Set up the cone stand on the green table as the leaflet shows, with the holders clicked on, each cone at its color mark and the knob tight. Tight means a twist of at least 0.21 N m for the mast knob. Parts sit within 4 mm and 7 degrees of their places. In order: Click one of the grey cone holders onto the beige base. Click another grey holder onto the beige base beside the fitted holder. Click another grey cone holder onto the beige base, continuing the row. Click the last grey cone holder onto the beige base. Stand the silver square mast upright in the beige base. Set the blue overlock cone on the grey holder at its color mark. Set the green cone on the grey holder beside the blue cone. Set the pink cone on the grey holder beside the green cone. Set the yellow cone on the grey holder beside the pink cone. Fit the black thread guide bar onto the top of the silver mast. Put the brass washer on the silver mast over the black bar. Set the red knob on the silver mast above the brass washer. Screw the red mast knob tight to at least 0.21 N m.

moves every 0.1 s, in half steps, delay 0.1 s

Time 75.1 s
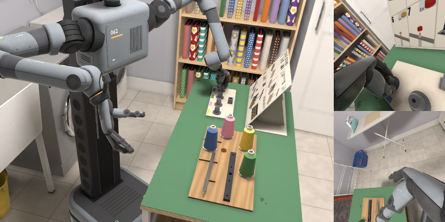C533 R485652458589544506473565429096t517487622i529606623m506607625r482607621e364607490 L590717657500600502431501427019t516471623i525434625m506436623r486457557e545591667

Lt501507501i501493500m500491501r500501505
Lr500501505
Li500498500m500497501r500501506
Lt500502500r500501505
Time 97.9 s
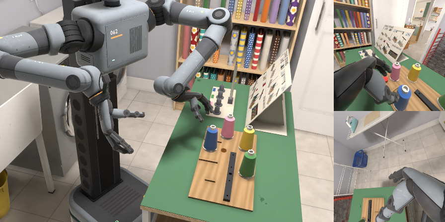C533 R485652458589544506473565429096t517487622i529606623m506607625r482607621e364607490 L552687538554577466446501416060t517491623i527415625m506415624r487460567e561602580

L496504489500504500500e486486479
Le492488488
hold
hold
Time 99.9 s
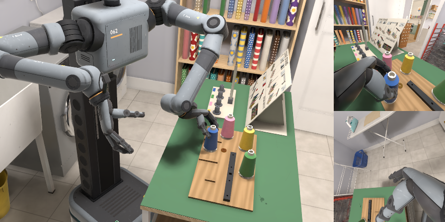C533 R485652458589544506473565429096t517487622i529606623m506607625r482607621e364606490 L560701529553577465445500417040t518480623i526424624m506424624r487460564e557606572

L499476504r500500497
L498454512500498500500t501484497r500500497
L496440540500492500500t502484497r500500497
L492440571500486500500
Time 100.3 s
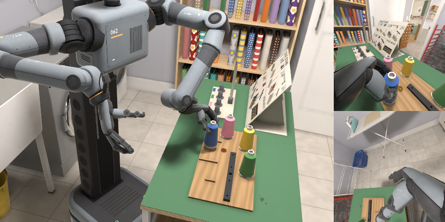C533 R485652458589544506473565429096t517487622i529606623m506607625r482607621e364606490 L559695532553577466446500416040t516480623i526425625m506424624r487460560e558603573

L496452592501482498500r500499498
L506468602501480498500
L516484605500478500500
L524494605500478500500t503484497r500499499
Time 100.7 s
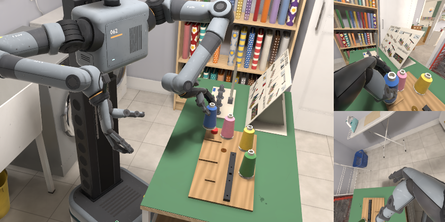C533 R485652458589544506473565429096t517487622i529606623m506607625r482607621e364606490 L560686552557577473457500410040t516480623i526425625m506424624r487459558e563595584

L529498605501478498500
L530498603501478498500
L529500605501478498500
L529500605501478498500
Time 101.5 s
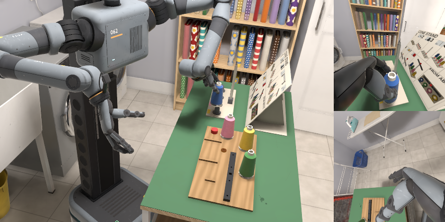C533 R485652458589544506473565429096t517487622i529606623m506607625r482607621e364606490 L573686598563577493488501401040t517481623i526425625m506425624r487458557e568588621

L529498602500478500500e463500614
L529498602500478500500e451504622
L530500603501480498500e441508616
L532500605501480498500e434502603
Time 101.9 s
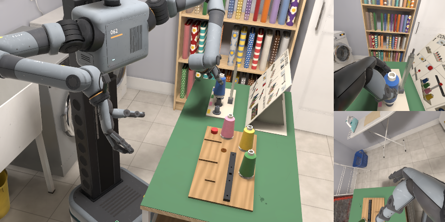C533 R485652458589544506473565429096t517487622i529606623m506607625r482607621e364606490 L580686621563577503504501400040t517481623i526425625m506425624r487458557e560587646

L530498603501478498500e434498583
L530498600501478498500
L530498598501480498500
L527500588500482500500
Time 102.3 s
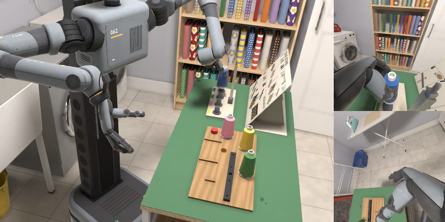C533 R485652458589544506473565429096t517487622i529606623m506607625r482607621e364607490 L586686644563577514520501402040t517481623i526425625m506425624r487458557e546587665

L517510562500488500500
L510518533500494500500
L504514514
L502506501500498500500
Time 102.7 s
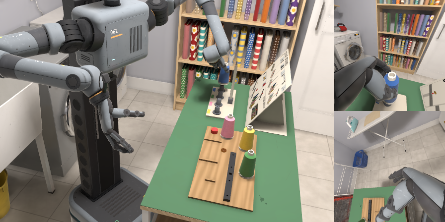C533 R485652458589544506473565429096t517487622i529606623m506607625r482607621e364607490 L590688656561577518527501404040t517481623i526425625m506425624r487458557e541586669

L498500499
hold
hold
L500500500
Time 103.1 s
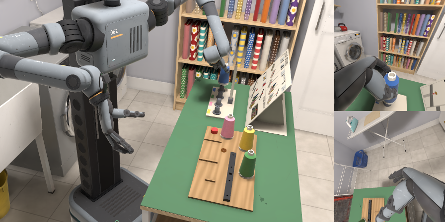C533 R485652458589544506473565429096t517487622i529606623m506607625r482607621e364607490 L590688656561577519528501404040t517481623i526425625m506425624r487458557e542586669

hold
hold
L498514499500500503500
L497528500501500506500
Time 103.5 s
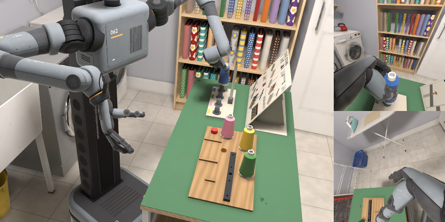C533 R485652458589544506473565429096t517487622i529606623m506607625r482607621e364607490 L590689656561577519528501404040t517481623i526425625m506425624r487458557e542586669

L500536500
L500538500
L500536500
L497532500
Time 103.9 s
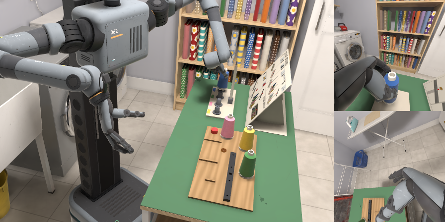C533 R485652458589544506473565429096t517487622i529606623m506607625r482607621e364607490 L590697656560578519528502404040t517481623i526425625m506425624r487458557e548589664

L497518500t501484497m500507499r500499500
hold
hold
hold
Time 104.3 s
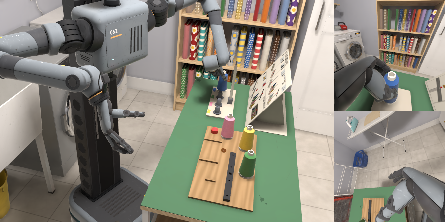C533 R484652458589544506473565429096t517487622i529606623m506607625r482607621e364606490 L589700657560578519528502404040t518481623i526425625m506425624r486457557e551591661

L503502500t500488498i500507499m500506499
L503500500t500496500i500502500m500502500
Lt500501500i500499500m500499500
Lt500501500i500499500m500499500
Lt500502500i500498500m500498500
Lt500502500i500498500m500498500
Lt500506500i500495500m500494500r500501501
Lm500494500r500501505
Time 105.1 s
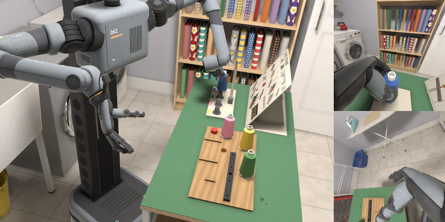C533 R485652458589544506473565429096t517487622i529606623m506607625r482607621e364607490 L590700656560578519528502404045t517483624i526422625m506422625r486457557e551591661

Lm500497500r500501505
L500496500t499502500r500501505
L500476497t499503500i500497500m500498500r500501505
L499452492500502500500r500501504
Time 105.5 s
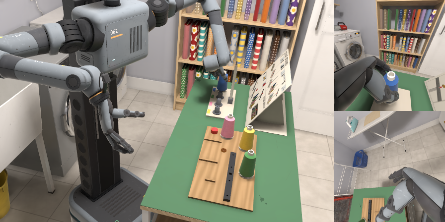C533 R485652458589544506473565429096t517487622i529606623m506607625r482607621e364607490 L590700656560578519528502404055t517489624i527418625m506417625r487458562e551591661

L496436473500506500500r500501503
L493432451500510497500t500501500
L490450426500514497500
L488476406500518500500
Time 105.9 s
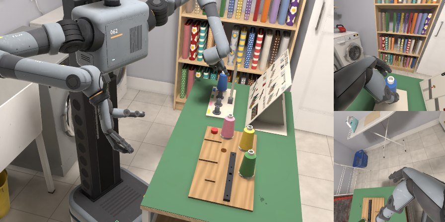C533 R485652458589544506473565429096t517487622i529606623m506607625r482607621e364607490 L589687651560578516524502403059t517491624i527415625m506415624r487460566e543586668

L488494396500520500500
L488500393500520500500
L485500396500520500500
L484500398500520500500e556510427
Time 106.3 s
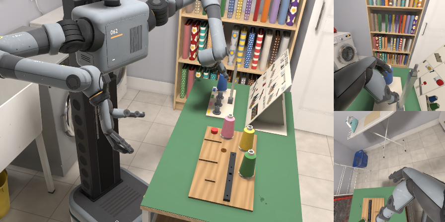C533 R485652458589544506473565429096t517487622i529606623m506607625r482607621e364607490 L586684629562578508510502401060t517491624i527415625m506415624r487460566e552588659

L484500398498520499500
L485498396498520499500
L485500396500520500500
L487500398500520500500
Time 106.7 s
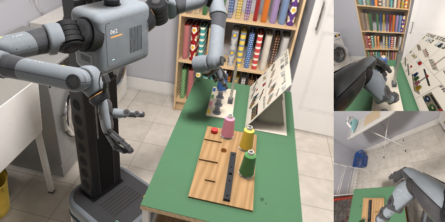C533 R485652458589544506473565429096t517487622i529606623m506607625r482607621e364606490 L583684606563578498495501400060t517491624i527415625m506415624r487460566e563592642

L484500398500520500500
L486500399498520499500
L487500398498522499500
L485500396497522500500e506510418
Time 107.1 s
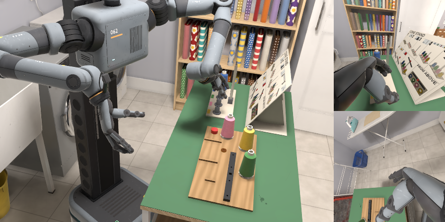C533 R485652458589544506473565429096t517487622i529606623m506607625r482607621e364606490 L579684583562577489481502402060t517491624i527415625m506415624r487460566e569596624

L485500396499520502500
L487500398500520500500
L487500398498520499500
L487500398498520499500
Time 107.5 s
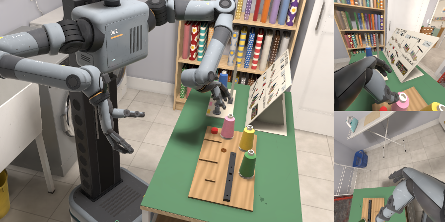C533 R485652458589544506473565429096t517487622i529606623m506607625r482607621e364607490 L576684560560577479466501406060t517491624i527415625m506415624r487460566e569599606

L492502397500520500500
L498504396499522502500
L505504397497522500500
L512504397498522499500
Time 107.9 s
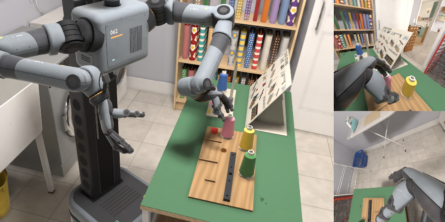C533 R485652458589544506473565429096t517487622i529606623m506607625r482607621e364607490 L574685537556577471452501412060t517491624i527415625m506415624r487460566e566602591

L520508398498522499500
L524510399497520500500
L527510404499520502500
L530510414500518500500
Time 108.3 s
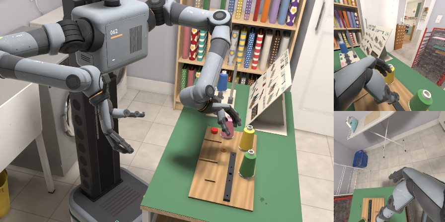C533 R485652458589544506473565429096t517487622i529606623m506607625r482607621e364607490 L578686514551577462440501420060t517491624i527415625m506415624r487460566e561604579

L524508437498514499500
L515504461498510499500
L509502482
L505500494
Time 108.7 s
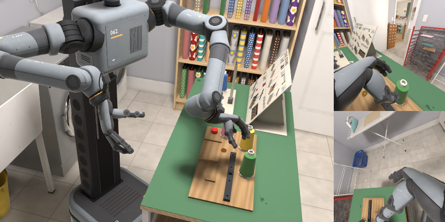C533 R485652458589544506473565429096t517487622i529606623m506607625r482607621e364607490 L583688499547577457432501427060t517491624i527415625m506415624r487460566e557607573

L503500500
hold
hold
L509512495
L518524486499500502500
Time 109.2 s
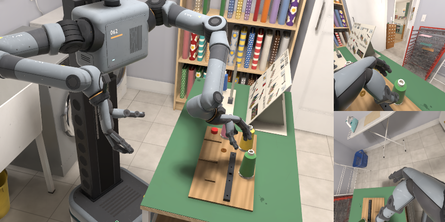C533 R485652458589544506473565429096t517487622i529606623m506607625r482607621e364607490 L583688498547577456431501428060t517491624i527415625m506415624r487460566e557607572

L523534480
L526536480
L525538481
L521534483t500497500i500503500m500503500
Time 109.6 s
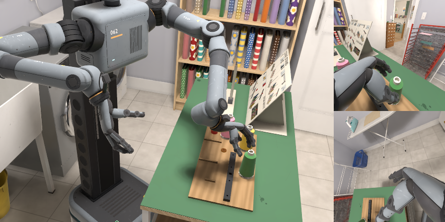C533 R485652458589544506473565429096t517487622i529606623m506607625r482607621e364607490 L588694494547577456431501427060t517491624i527415625m506415624r487460566e554613570

L516528490t500491500i499508500m500508500
L509520495t500488500i499512500m500512500
L504512498t500489500i499511500m500512500
Lt500499500i500501500m500501500
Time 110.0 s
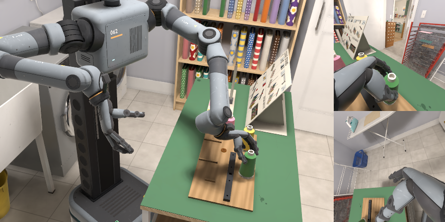C533 R485652458589544506473565429096t517487622i529606623m506607625r482607621e364607490 L592701492547577456431501427045t517484624i526423625m506423625r487460566e551618567

Lt501493499i500501499m500501499r500500498
Lt501486497i500504499m500504498r500500497
Lt501484497i500506499m500506498
Lt501483497i499509499m500509498r500500497
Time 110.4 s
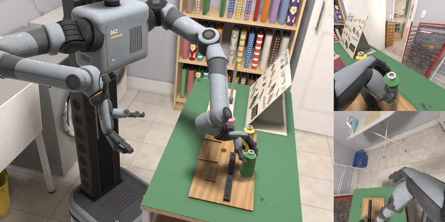C533 R485652458589544506473565429096t517487622i529606623m506607625r482607621e364607490 L592701492547577456431501428041t517482623i526424624m506424624r487460565e551618567

L500496500i499510499m500510498r500500497
L501476498r500500497
L500448500r500500497
L499418504
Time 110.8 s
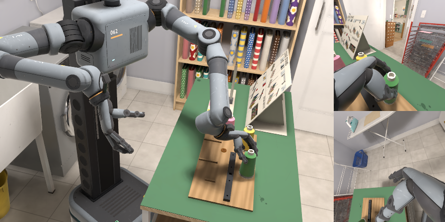C533 R485652458589544506473565429096t517487622i529606623m506607625r482607621e364607490 L592699491547577456431501428040t517481623i526426625m506425624r487460561e551617567

L494402513502498501500r500499497
L485400534502492501500
L475410554500488500500
L468436576500484500500r500499499
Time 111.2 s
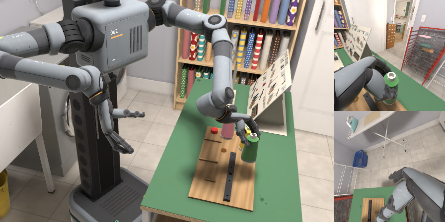C533 R485652458589544506473565429096t517487622i529606623m506607625r482607621e364607490 L590680495547577457433500426040t517482623i526426625m506425624r487459558e557604573

L461460591500480500500
L457480599500478500500
L458494602500478500500
L456500603503476500500e514488537
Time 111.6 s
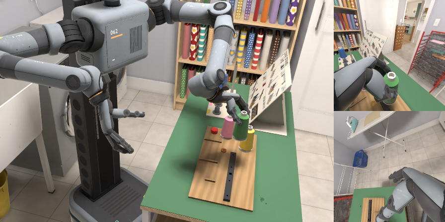C533 R485652458589544506473565429096t517487622i529606623m506607625r482607621e364607490 L582670514553577463443500418040t517482623i526426625m506425624r487458557e563595583

L455500605503476500500e504466524
L454500604502478501500e494446513
L456500603502478501500e490444510
L461500607503476500500e497460520
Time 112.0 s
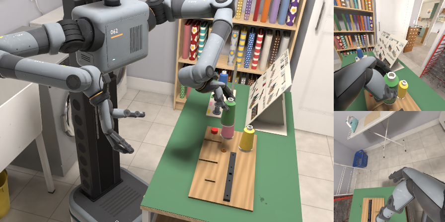C533 R485652458589544506473565429096t517487622i529606623m506607625r482607621e364606490 L573670536558577472457500410040t517482623i526426625m506425624r487458557e564588590

L467504609503474500500e505482532
L477508609502474501500
L489510611502476501500
L500512610500476500500
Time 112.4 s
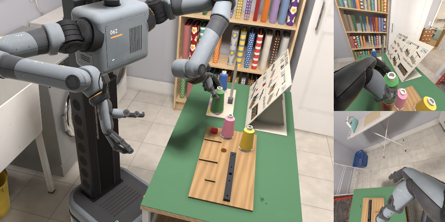C533 R484652458589544506473565429096t517487622i529606623m506607625r482607621e364607490 L566671559562577483473500404040t517482623i526426625m506425624r487458557e565583597

L510516610500476500500
L520518607502476501500
L528520604503478500500
L532520602503478500500
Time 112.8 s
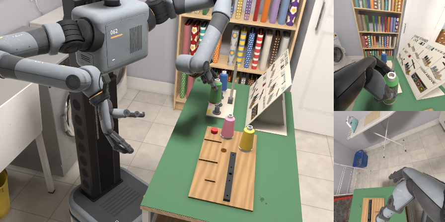C533 R485652458589544506473565429096t517487622i529606623m506607625r482607621e364607490 L568674583563577493490500401040t517482623i526426625m506425624r487458557e567583614

L532520602500478500500
L532520602500478500500
L533520600500478500500
L533520600500478500500e463516598
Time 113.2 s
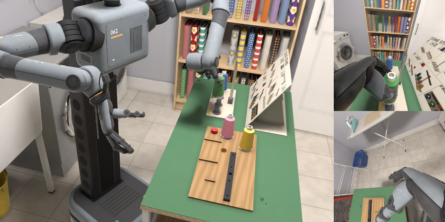C533 R485652458589544506473565429096t517487622i529606623m506607625r482607621e364607490 L575679606563577504506500400040t517482624i526426625m506425624r487458557e564584634

L533520600502478501500e456526598
L533520597503480500500
L530520588501482498500
L521522560500488500500
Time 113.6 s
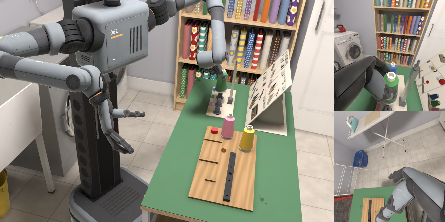C533 R485652458589544506473565429096t517487622i529606623m506607625r482607621e364607490 L583684629562577515522501402040t517482623i526426625m506425624r487458557e556587654

L509524530500492500500
L504516511
L500506503
hold
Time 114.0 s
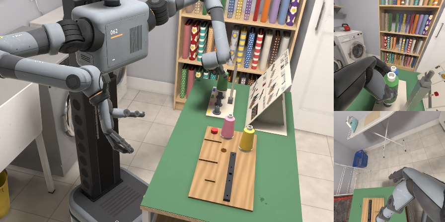C533 R485652458589544506473565429096t517487622i529606623m506607625r482607621e364607490 L586688638561577519528501404040t517482623i526426625m506425624r487458557e554588657

hold
hold
hold
L498514499497500500500
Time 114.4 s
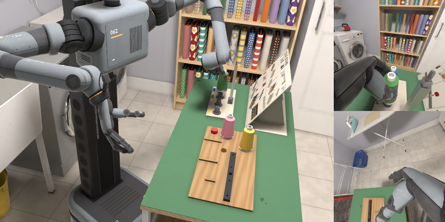C533 R485652458589544506473565429096t517487622i529606623m506607625r482607621e364607490 L586689638561577519528501404040t517482623i526426625m506425624r487458557e554588657

L497530500496500502500e508514496
L496536502e514516488
L498538503
L500536500
